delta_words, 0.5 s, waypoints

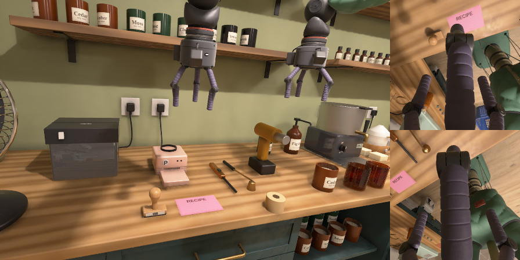R 331 47 637, 0 100 0, 95 0 31, 102. L 2 70 525, -2 100 10, 90 -3 43, 82. Camera 369, 2 26 97, 100 -7 0

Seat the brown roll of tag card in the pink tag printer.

R right 0 tipaway 0 L right 172 down 108 near 7 tipaway 8 ccw 11 tipright 1
